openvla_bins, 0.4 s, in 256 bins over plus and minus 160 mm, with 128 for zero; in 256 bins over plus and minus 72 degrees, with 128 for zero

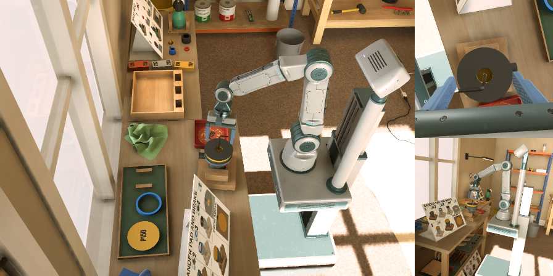R 51 4 1683, -7 81 58, -99 -12 6, 90. Base. Camera 1530, 2 -64 -77

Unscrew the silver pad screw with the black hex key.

129 131 132 101 125 132 209 128 128 128
